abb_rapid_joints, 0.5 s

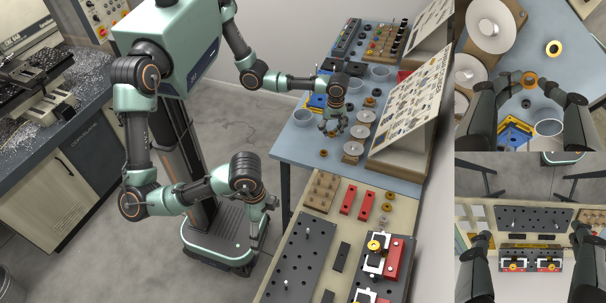R joints 7 41 118 46 -110 -70, 438 -363 1098, 12 2 -99, 0 100 2, 126, tips 0 -75 146, 12 74 147, -12 74 147. L joints 19 -4 77 -4 -96 32, 521 208 918, 0 0 -100, -86 -52 0, 23, tips 0 21 145, 12 -20 147, -12 -20 146. Torso joints 893. Base. Camera 611 -734 1866, -36 57 -74, 91 39 -15
T_ROB_R: MoveAbsJ [6.7,40.9,118.2,45.8,-110.4,-70.2], vmax, fine, tool0;
T_ROB_R: g_MoveTo 126.1;
T_ROB_R: Set_thumb [0.0,-74.9,145.6];
T_ROB_R: Set_index [11.5,73.6,146.7];
T_ROB_R: Set_middle [-11.5,73.6,146.7];
T_ROB_L: MoveAbsJ [18.7,-3.9,77.4,-3.5,-96.0,32.0], vmax, fine, tool0;
T_ROB_L: g_MoveTo 23.2;
T_ROB_L: Set_thumb [0.0,20.6,145.4];
T_ROB_L: Set_index [11.5,-19.7,146.7];
T_ROB_L: Set_middle [-11.5,-19.7,146.2];
Set_torso [893.3];
Set_base [0.0,0.0,0.0];

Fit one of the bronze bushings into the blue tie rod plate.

T_ROB_L: MoveAbsJ [15.3,9.0,98.7,9.7,-112.1,21.4], vmax, fine, tool0;
T_ROB_L: g_MoveTo 3.2;
T_ROB_L: Set_thumb [0.0,11.1,143.3];
T_ROB_L: Set_index [11.5,-11.4,144.9];
T_ROB_L: Set_middle [-11.5,-12.3,145.1];
Set_base [0.1,0.0,0.0];
